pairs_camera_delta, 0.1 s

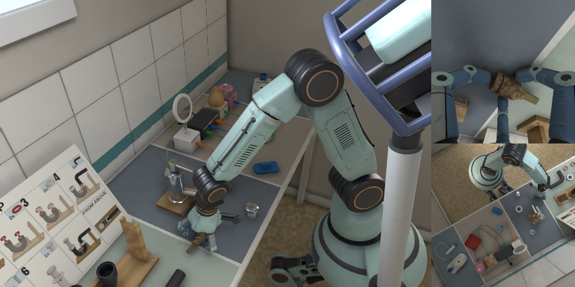R -41 281 1013, -11 72 69, -57 52 -64, 42, tips 0 -29 132, 26 14 133, -25 14 132. Base. Camera 855, -3 -78 -62

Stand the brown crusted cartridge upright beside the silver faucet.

position x=+0 y=+0 z=+0 grip=+6 thumb thumb_x=+0 thumb_y=-3 thumb_z=+0 index index_x=+3 index_y=+2 index_z=+0 middle middle_x=-3 middle_y=+2 middle_z=+1 | base forward=+0 left=+0 turn_left=+0.0
